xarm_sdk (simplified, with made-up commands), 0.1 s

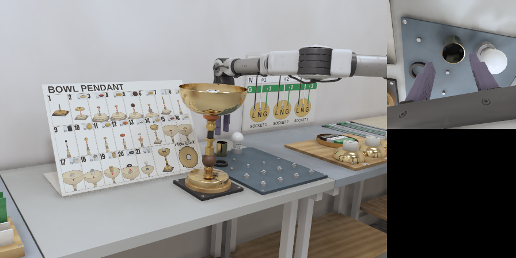R 806 316 97, -1 -1 -100, 39 -92 1, 53. Base. Camera -249 1183 425, 80 -56 -23, -57 -82 4
arm.set_servo_cartesian([806.5, 316.1, 97.5, 179.5, 0.9, 23.0])
arm.set_gripper_position(410)
base.move(0.0, 0.0, 0.0)

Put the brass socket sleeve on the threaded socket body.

arm.set_servo_cartesian([808.7, 314.0, 73.5, 179.7, 0.3, 23.6])
base.move(0.0, 0.1, 0.0)
